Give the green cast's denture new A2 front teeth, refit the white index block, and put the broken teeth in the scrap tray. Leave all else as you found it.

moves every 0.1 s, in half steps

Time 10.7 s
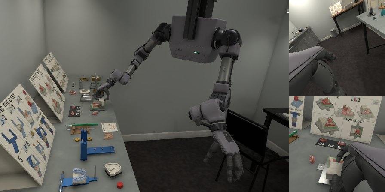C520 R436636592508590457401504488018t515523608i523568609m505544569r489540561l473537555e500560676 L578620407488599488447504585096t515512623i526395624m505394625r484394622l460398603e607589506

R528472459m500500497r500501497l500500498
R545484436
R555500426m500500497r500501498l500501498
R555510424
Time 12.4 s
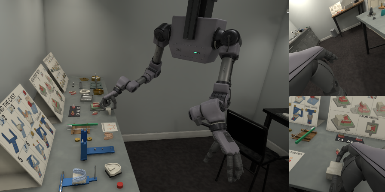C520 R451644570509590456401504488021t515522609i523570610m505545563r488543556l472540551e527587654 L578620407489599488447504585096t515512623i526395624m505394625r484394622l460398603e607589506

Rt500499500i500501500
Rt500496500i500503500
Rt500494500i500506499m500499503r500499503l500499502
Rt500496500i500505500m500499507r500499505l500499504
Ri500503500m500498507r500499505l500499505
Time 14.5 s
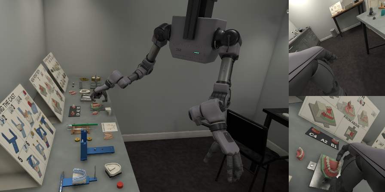C520 R432639592497600499400497499027t516517609i524576609m505543574r489540566l473538559e511584656 L578620407489599488447504585096t515512623i526395624m505394625r484394622l460398603e607589506

R499508502t500506500i500495500
R499516502t500509500i499492500
R499520502t500511500i499490500
R500518500i499489500
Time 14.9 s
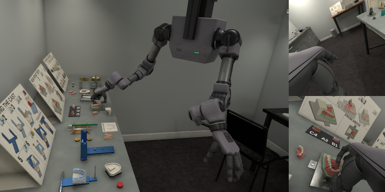C520 R431642592497600499400497499015t516526609i523568609m505543574r489540566l473538559e512585655 L578620407489599488447504585096t515512623i526395624m505394625r484394622l460398603e607589506

R500512500t500506500i500495500
Rt500502500
Rt500495499i500498499
Ri500499500
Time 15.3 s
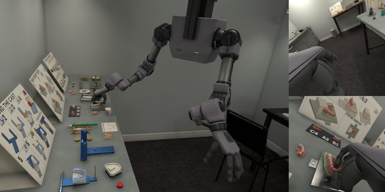C520 R431643592497600499400497499007t516530609i522562609m505543574r489540566l473538559e512585654 L578620407489599488447504585096t515512623i526395624m505394625r484394622l460398603e607589506

Rt500499500i500498500
Rt500503500
Rt500504500
Rt500501500i500499500
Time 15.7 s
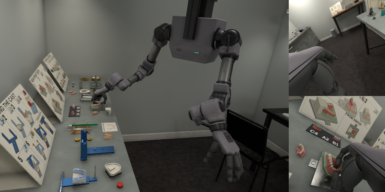C520 R431643592497600499400497499007t516530608i522560609m505543574r489540566l473538559e512585654 L578620407489599488447504585096t515512623i526395624m505394625r484394622l460398603e607589506

Rt500501500
Rt500504500i500496500
Rt500505500i500495500
hold
Rt500504500i500495500
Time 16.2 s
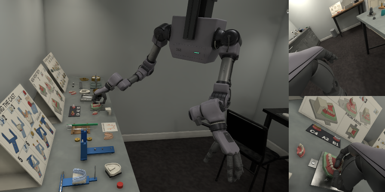C520 R431643592497600499400497499000t516534608i522556609m505543574r489540566l473538559e512585654 L578620407489599488447504585096t515512623i526395624m505394625r484394622l460398603e607589506

Ri500495500
Rt500503500i500495500
Rt500499500i500499500
Rt500501499i500499499m500500499r500500499l500500499
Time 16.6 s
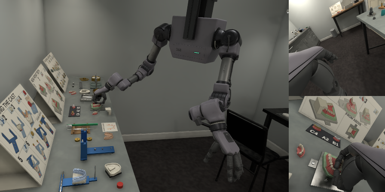C520 R431643592497600499400497499000t516536609i521551610m505543574r489540566l473538559e512585654 L578620407489599488447504585096t515512623i526395624m505394625r484394622l460398603e607589506

Rm500500498r500500498l500500498
Rt500503499i500498499m500500497r500500497
Rm500500497l500500498
Rr500501498
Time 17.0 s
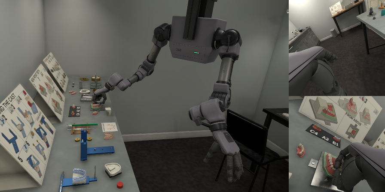C520 R431643592497600499400497499000t515537608i521551609m505543571r489540563l473538557e512585654 L578620407489599488447504585096t515512623i526395624m505394625r484394622l460398603e607589506

Rl500501498
R500498500m500500499
R500486500
R498472503502502501500
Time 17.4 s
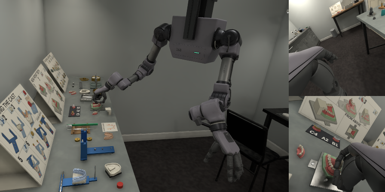C520 R431641592497600499400497500000t515537608i521551609m505543569r489541562l473539555e512585654 L578620407489599488447504585096t515512623i526395624m505394625r484394622l460398603e607589506

R490464513500508503500
R479462524500514507500i500498499
R467476540498524519500
R460492553497530528500
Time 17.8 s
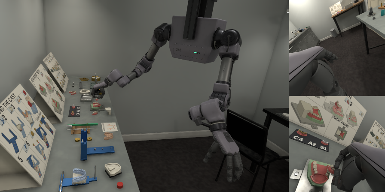C520 R425635599487599499402487513000t515537608i521551609m505543569r489541562l473539555e508580659 L578620407488599488447504585096t515512623i526395624m505394625r484394622l460398603e607589506

R461502556494534528500
R459502554492538527500
R455500554494540515500
R450500557492542501500
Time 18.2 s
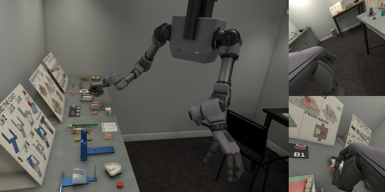C520 R416635611473596500412475541000t515537608i521551609m505543569r489541562l473539555e506579660 L579620407489599488447504585096t515512623i526395624m505394625r484394622l460398603e607589506

R448498556492540487500
R449500554494538475500
R449504554497536470500
R448508553499532472500
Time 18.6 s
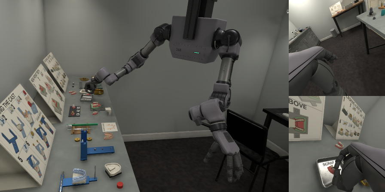C520 R405636623490599501425492565000t515537608i521551609m505543569r489541562l473539555e492573659 L578620407488599488447504585096t515512623i526395624m505394625r484394622l460398603e607589506

R463518540500524480500
R480528523500516490500
R494524508
R499508502
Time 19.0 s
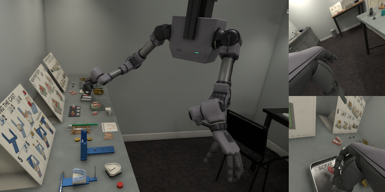C520 R401640628497600501431497572000t515537608i521551609m505543569r489541562l473539555e487574653 L578620407489599488447504585096t515512623i526395624m505394625r484394622l460398603e607589506

hold
hold
R503516500501500498500
R502530501
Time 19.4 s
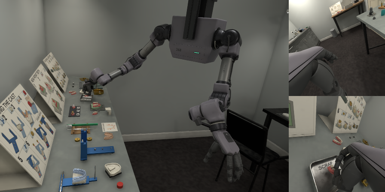C520 R401643628498600502431497572000t515537608i521551609m505543569r489541562l473539555e488574653 L578620407489599488447504585096t515512623i526395624m505394625r484394622l460398603e607589506

R500532500
R500526500
R500516500
hold
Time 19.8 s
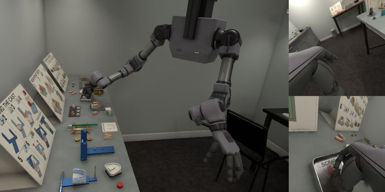C520 R401647628498600502431497572000t515537608i521551609m505543569r489541562l473539555e489578649 L578620407489599488447504585096t515512623i526395624m505394625r484394622l460398603e607589506

hold
hold
Rt500501500i500499500
R500498500t500499500i500499500
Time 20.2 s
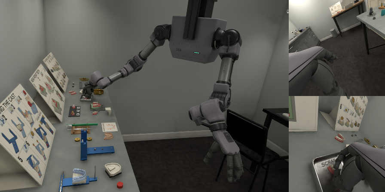C520 R401647628498600502431497572000t515537608i521551609m505543569r489541562l473539555e489578649 L578620407489599488447504585096t515512623i526395624m505394625r484394622l460398603e607589506

Ri500501500
R500494500t500499500
R500480500t500499500i500502500
R501462498500496500500t500496500i501507500m500500502r500500502l500499502
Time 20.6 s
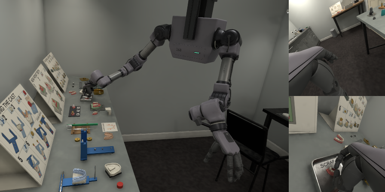C520 R401644628497600502431497572000t515536608i521552609m505543569r489541562l473539555e489577650 L578620407489599488447504585096t515512623i526395624m505394625r484394622l460398603e607589506

R504452491500480503500t500493500i501510500m500500503r500499503l500499503
R508450479500466507500t500491500i501511500m500500504r500499503
R518462466500458510500t500494500l500500502
R521474458500454513500t500498500r500500501
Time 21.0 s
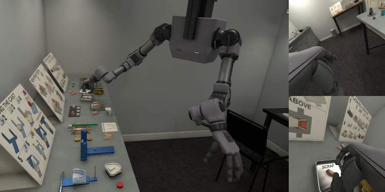C520 R404635622491600501415492552011t515527608i522563609m505543573r489540565l473538559e489569661 L578620407488599488447504585096t515512623i526395624m505394625r484394622l460398603e607589506

R522488457502454514500m500500501r500500501l500500501
R523496460502454517500
R520502463504456518500
R519502464504456518500
